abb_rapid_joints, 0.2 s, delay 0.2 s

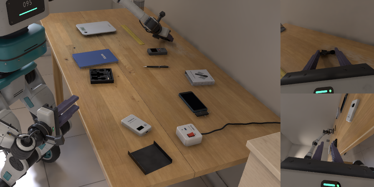R joints 65 56 -96 69 3 77 -30, 480 -179 135, 0 100 0, 0 0 -100, 31. L joints 84 64 -123 59 -136 58 111, 469 787 25, 10 80 -59, 99 -12 0, 65. Torso joints 282. Base. Camera 1049 -946 817, -32 77 -55, 90 42 7
T_ROB_R: MoveAbsJ [65.1,55.8,-95.5,69.2,3.0,76.5,-30.1], vmax, fine, tool0;
T_ROB_R: g_MoveTo 31.1;
T_ROB_L: MoveAbsJ [83.6,64.2,-122.9,58.7,-135.9,57.7,111.3], vmax, fine, tool0;
T_ROB_L: g_MoveTo 65.5;
Set_torso [282.5];
Set_base [0.0,0.0,0.0];

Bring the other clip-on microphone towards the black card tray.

T_ROB_R: MoveAbsJ [64.9,55.6,-95.5,68.9,3.0,76.7,-30.2], vmax, fine, tool0;
T_ROB_L: MoveAbsJ [95.8,69.4,-122.8,74.7,-138.5,71.5,108.6], vmax, fine, tool0;
T_ROB_L: g_MoveTo 59.5;
Set_torso [283.9];
